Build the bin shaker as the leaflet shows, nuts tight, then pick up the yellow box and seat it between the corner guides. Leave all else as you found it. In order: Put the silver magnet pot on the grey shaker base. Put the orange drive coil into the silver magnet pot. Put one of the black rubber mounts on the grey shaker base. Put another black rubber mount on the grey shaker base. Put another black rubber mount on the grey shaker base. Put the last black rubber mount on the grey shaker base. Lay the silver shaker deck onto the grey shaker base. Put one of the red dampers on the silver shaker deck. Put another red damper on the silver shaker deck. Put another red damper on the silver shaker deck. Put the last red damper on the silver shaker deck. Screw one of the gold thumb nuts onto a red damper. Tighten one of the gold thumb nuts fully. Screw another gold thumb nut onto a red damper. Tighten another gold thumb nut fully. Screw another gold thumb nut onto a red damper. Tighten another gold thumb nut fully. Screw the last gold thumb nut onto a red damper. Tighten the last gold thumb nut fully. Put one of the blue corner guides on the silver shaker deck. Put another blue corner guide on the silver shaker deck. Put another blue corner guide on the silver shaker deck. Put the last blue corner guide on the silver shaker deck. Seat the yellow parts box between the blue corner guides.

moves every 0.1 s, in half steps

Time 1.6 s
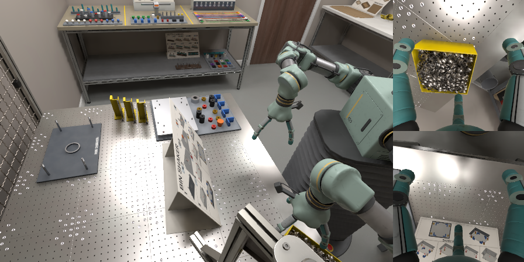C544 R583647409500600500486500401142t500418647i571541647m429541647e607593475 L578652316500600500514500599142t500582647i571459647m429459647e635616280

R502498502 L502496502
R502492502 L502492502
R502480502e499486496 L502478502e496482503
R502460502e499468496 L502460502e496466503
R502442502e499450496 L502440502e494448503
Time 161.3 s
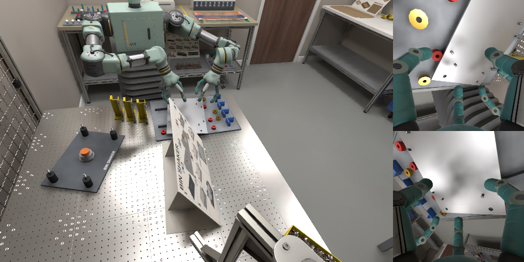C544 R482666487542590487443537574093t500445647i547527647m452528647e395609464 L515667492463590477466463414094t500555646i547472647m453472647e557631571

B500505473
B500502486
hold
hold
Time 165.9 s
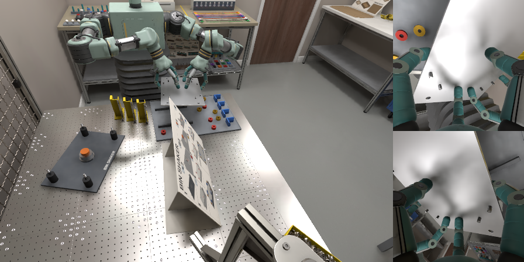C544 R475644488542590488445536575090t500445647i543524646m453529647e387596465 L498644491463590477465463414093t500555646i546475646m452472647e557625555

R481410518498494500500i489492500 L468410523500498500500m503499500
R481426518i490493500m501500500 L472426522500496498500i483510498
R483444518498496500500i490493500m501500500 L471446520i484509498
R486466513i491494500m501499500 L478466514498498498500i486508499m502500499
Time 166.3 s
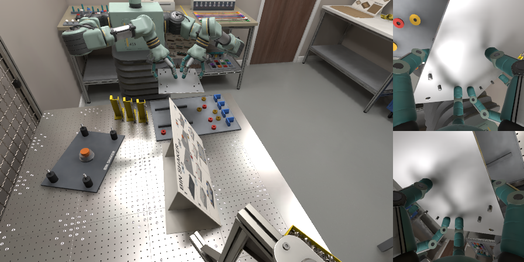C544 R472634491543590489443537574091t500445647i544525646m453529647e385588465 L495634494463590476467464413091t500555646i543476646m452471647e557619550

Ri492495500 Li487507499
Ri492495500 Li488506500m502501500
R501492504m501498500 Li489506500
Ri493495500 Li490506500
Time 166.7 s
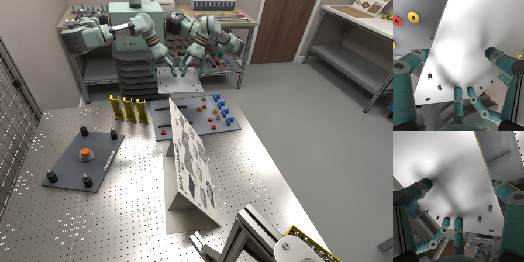C544 R471633491543590489443537573091t500445647i545525647m453528647e384587465 L494633495463590476468463413092t500555646i544474647m452471646e557618550

Ri493496500
Ri494496500 Li491506499m503502500
B500500498
Ri494496500 Li492505500m503502501 B500500495
B500500493
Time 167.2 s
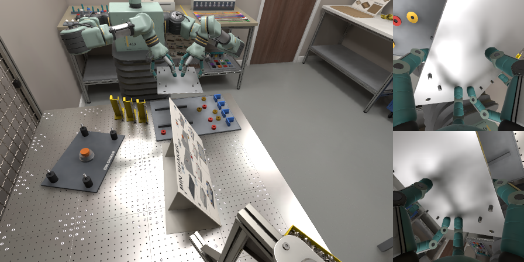C544 R471633491543590489443537574092t500445647i546526647m453527646e384587466 L494633495463590476467463413092t500555646i545474647m452472646e557618549

Ri494496500m500500501 Li493505499 B500500491
Ri494496500 Li493505499 B500500488
Ri494497500 B500500486
Li494505499 B500500485
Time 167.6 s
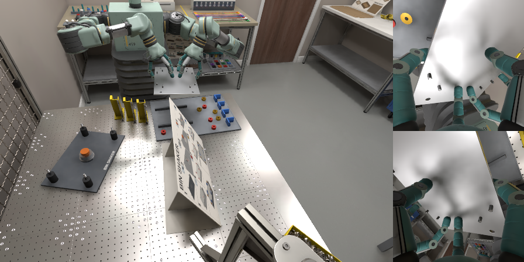C544 R468633489543590487446537576093t500445647i547527647m452527647e380587467 L490633492462590478464463414092t500555646i545473647m453472647e556619544

B500500484
Ri495496500 Li494504499 B500499483
Rm501500500 B500499482
Li495504499 B500500482
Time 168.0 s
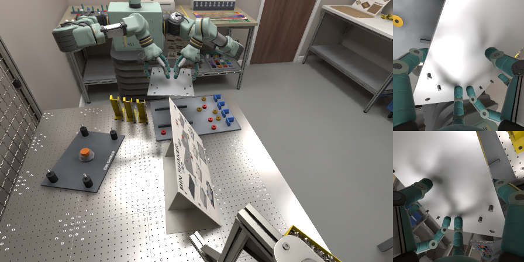C544 R463633487542589485450537578093t500445647i547527647m452527647e374587469 L486633489460590480460463416093t500555646i546473647m453473647e554619538

Rm501501499 Li495504500 B500500483
Ri495497500m500501499 Lm501501501 B500500485
B500500486
Ri495497500 L496494503 B500500487
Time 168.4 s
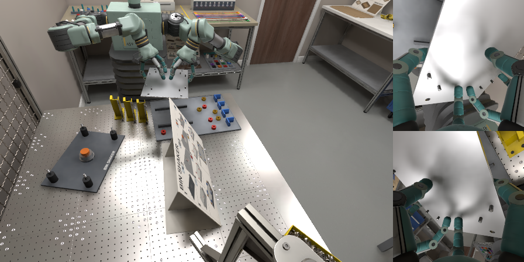C544 R460633485541589483453537580093t500445647i547527647m453527646e370587471 L482633486460590481456463418093t500555646i547472647m453473647e552619531

Li495505499m501501500 B500500489
B500500492
Lm501500500 B500500495
Li495505500
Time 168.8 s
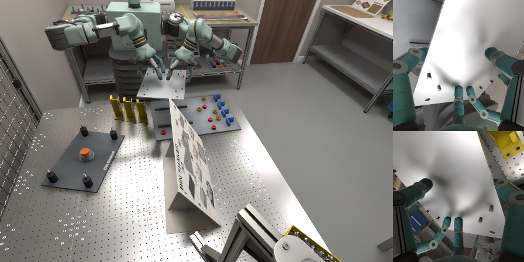C544 R457633484541589482455537581094t500445647i547528647m452527646e367587472 L479633484459590482454463419093t500555646i547472646m453474647e550619528

B500500498
Rm501501501 Li496505500m501499500 B500500497
Ri496496500 B500500494
B500500492
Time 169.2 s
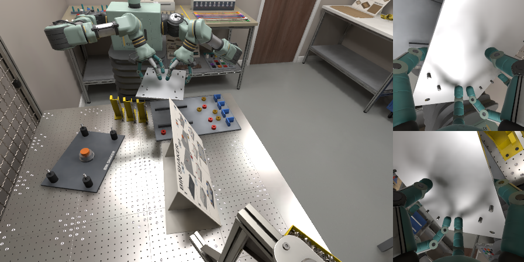C544 R456633484541589481456537582094t500445647i547528647m452527647e366587473 L478633484459589483453463420094t500555646i548472647m453473647e550619527

B500500490
Lm501499500 B500500488
Ri496496499m500501500 B500499485
B500499484
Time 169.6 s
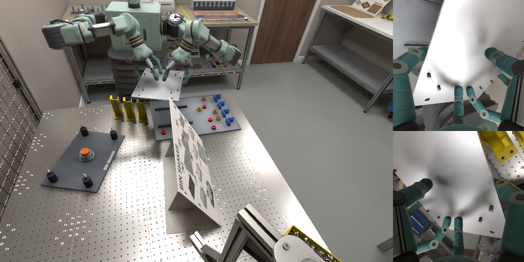C544 R453632482540589480459537583094t500445647i548528647m453527647e362587475 L475633482458589484451463421094t500555646i548473647m453473646e548619522

Lm500498500 B500500483
B500500483
Ri496496500 Li494505499 B500500482
Lm500498501 B500500483
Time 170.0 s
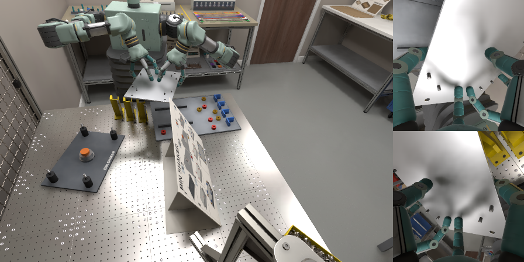C544 R448632481539589478463537585093t500445647i547528646m453527647e357587477 L470633479458589486447463424094t500555646i548473647m453473646e545619516

B500500484
B500500485
Ri496495501 B500500487
Li495504500 B500500489
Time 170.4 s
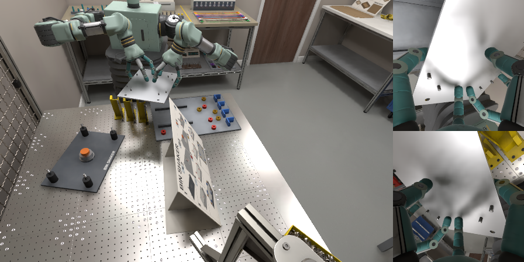C544 R443633480538589476467537587094t500445647i548528646m453528647e352587480 L465633477457590488443463426093t500555646i547473646m452473647e542619510

Lm500497500 B500499491
B500500493
B500500496
B500500498
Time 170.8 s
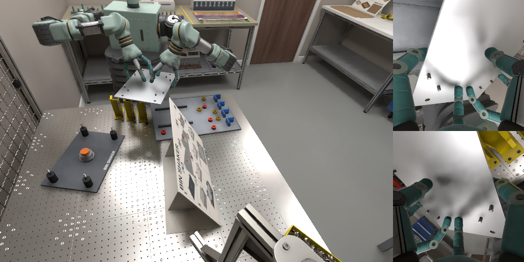C544 R441633479538589476469537588094t500445647i548528647m453528647e350587482 L463633476457590489442463427094t500555646i547472647m452473647e541619508

Li495506500 B500500496
Ri495495500 B500500491
B500500487
B500500488
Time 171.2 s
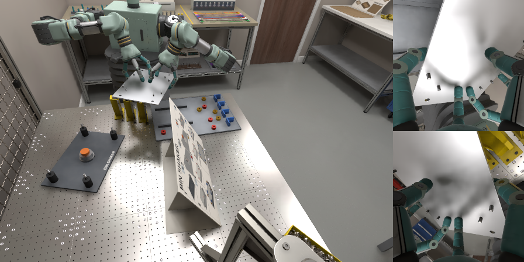C544 R440633479537589475470537588094t500445647i548528647m452528647e348587483 L461633475456589490441463428094t500555646i548472647m452473647e539619505

B500500491
hold
Ri495495499 Li495507499
hold
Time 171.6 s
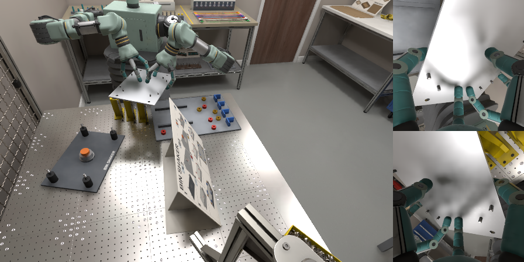C544 R437633478537589474472537589094t500445647i548528647m452528647e347587484 L459633474456590491439463430094t500555646i548472647m453473647e538619503

Ri495495499
Li495506500
Ri495496500
Lm500497500
hold
Li494506500
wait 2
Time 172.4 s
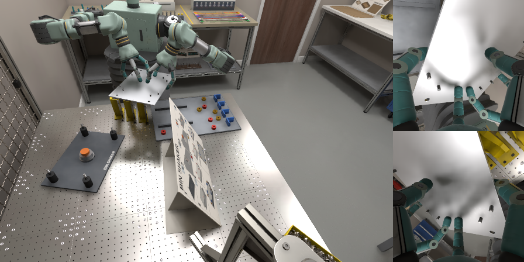C544 R437632478537589474472537589093t500445647i547528646m452528647e347587484 L459633474456589491439463430094t500555646i548472647m453473647e538619503

R488498490500500500500i496495501 L488496490500500500500
R475498474 L475496476
R458496453500498500500 L459496455
R445494437m500501500 L445492439498498498500
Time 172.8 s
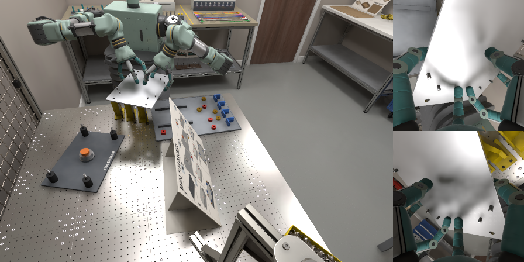C544 R433633474538589475472537589094t500445647i548528647m452527647e343588485 L455633469455589491440463429094t500555646i548472647m452472647e535619500

R437492427 L435492429
R432494423498496502500 L433492425497496496500i493506499
R432494422 L432492423m500498500
R432494422 L432490423
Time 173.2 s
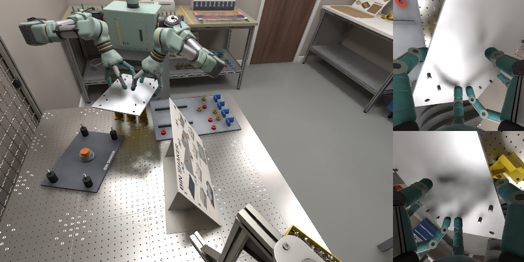C544 R422633461538589476471537588094t500445647i548528647m452527647e333590488 L445633457456589491441464428094t500555646i548473646m452472646e524617491

R432494422498498502500i495495499 L432492423496498499500m500498500
R432496422 L432492423496498499500
R431498420498496502500m501502500 L432496423496496499500i494506500
R432500422 L430498424m500499500e414488456
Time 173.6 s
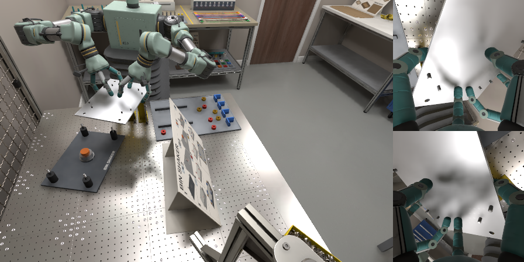C544 R411633448539589476470536588093t500445647i547527646m452527646e326591490 L434633444456589490442464427094t500555646i547473646m452472646e512615483

R431502420496496503500 L432500423
R434506421i496496500 L432502423497498496500
R434510423i496496500 L432504423i494505500m501499501
R434514423498498502500 L433508425496496499500
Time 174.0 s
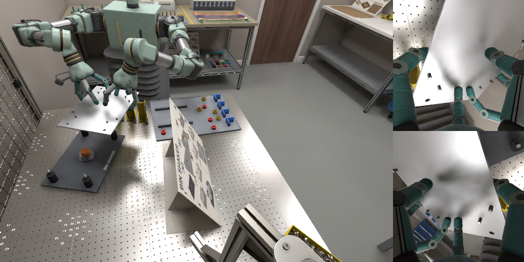C544 R401635436539589476469537587094t500445647i547527646m452527646e322593492 L424635432457590490443464426094t500555646i547473647m452472647e499613478

R437518425498496502500 L435514427
R437524425m502503501 L435520427496496499500m501500500
R441532428 L437528429
R444540431497498505500 L440536432
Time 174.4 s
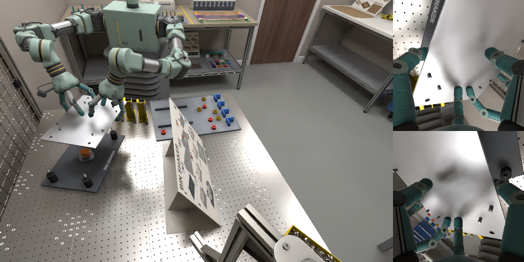C544 R389640422540589477467537587094t500445647i547527646m452527647e323596491 L412640418457589489444464425094t500555646i547473647m452472647e484611474

R449554439i496496500 L445548439498498498500
R455564446497496505500 L453558448
R465574458 L462566461498498498500m501501499
R476576472i496496500m502503500 L472570473496498499500
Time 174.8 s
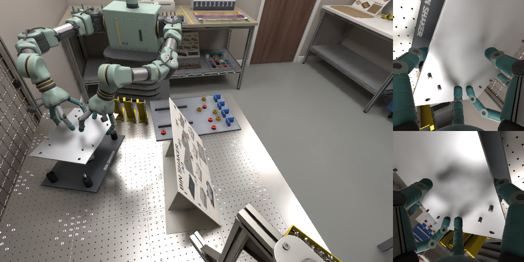C544 R381651412540589478466537586094t500445647i548528646m452527647e326601490 L404651409457590489445464425093t500555646i547473647m453472646e470612473

R489566486 L483560487i495504499m500501500
R497548494i496496500 L491542496
R502526502 L498520500
L501504504
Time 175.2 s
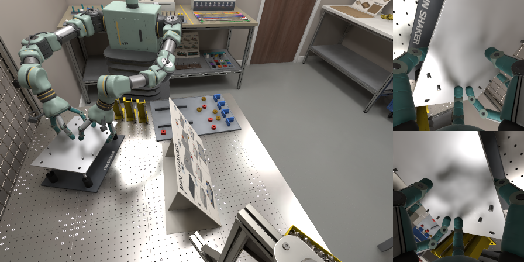C544 R380659411540589478466537586094t500445647i548528646m452527647e327607489 L402659408457589487446463425094t500555646i548472646m453473647e467617474

hold
Rm502504500
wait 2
R504500501500498502500 L503496504502500498500i495505500
R506504499502498502500i495495500 L504498501504498497500
